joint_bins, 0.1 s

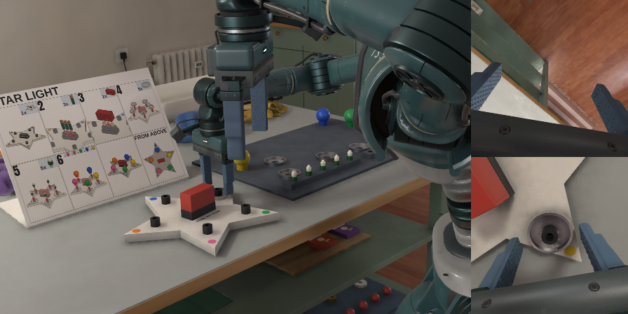R joints 67 42 -73 95 -107 93 -3, 484 -207 48, -1 0 -100, 79 -61 -1, 70. L joints 10 114 23 127 -50 100 -137, 269 318 329, 0 0 -100, 0 100 0, 110. Torso joints 414. Base. Camera 71 1070 562, 26 -91 -32, -96 -26 -5

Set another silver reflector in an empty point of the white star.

130 136 132 136 133 133 137 162 128 128 128 128 128 128 128 255 128 128 128 128
